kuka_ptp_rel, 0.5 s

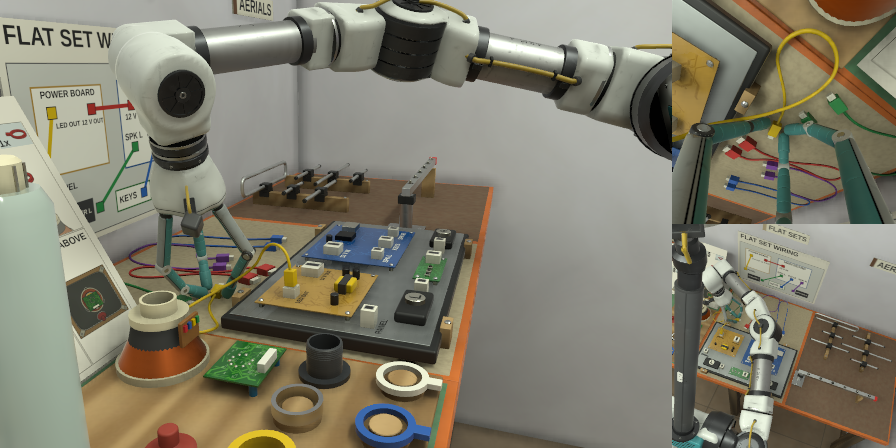R joints 125 -10 -110 50 -83 96 -130, 700 105 755, 13 -35 -93, 99 12 9, 14, tips 0 -27 200, 6 3 200, -6 3 199. Torso joints 114. Base. Camera 321 669 1042, 32 -90 -29, -94 -33 1

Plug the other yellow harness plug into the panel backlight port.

PTP_REL {A1 -0.27, A2 -0.68, A3 -0.23, A4 -1.45, A5 0.07, A6 0.59, A7 -0.78}
GRIP(13.1)
